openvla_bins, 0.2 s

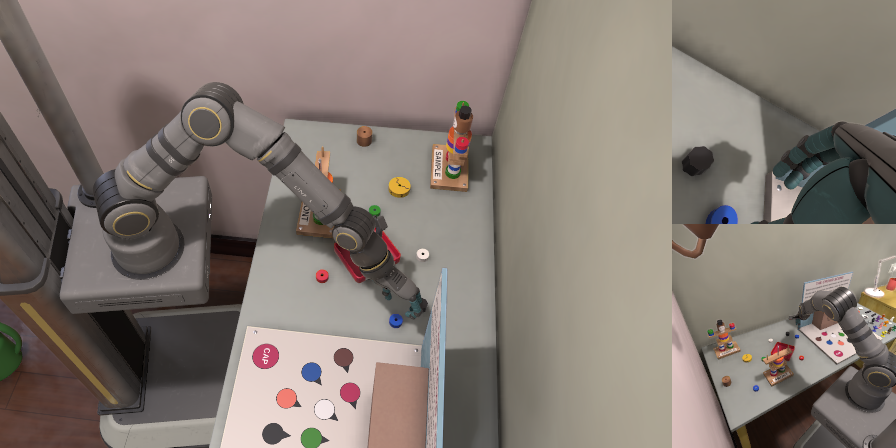R 127 156 1238, 1 56 83, 81 48 -33, 39, tips 12 13 105, 18 65 105, 3 65 105. Base. Camera 1961, -1 -56 -83

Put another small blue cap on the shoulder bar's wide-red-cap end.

128 138 142 128 128 128 125 128 128 128 128 128 128 128 128 128 128 128 128
